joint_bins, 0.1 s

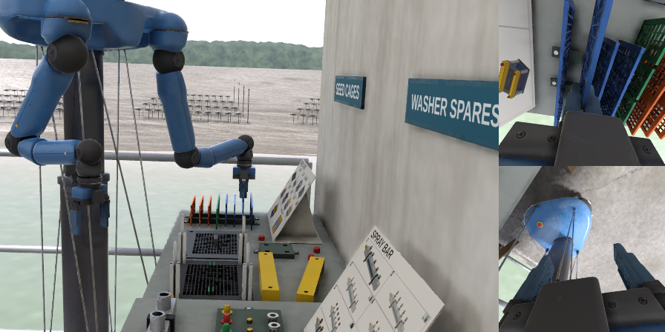R joints 0 -46 143 0 -97 0, 165 -215 995, 0 0 -100, 0 -100 0, 94. L joints 80 9 93 0 -101 -136, 150 619 943, 0 0 -100, -83 -56 0, 9. Torso joints 831. Base. Camera 1378 -1238 1459, -54 83 -17, 84 55 4

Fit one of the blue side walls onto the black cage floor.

128 128 128 128 128 128 255 120 120 140 128 124 137 1 128 128 128 128
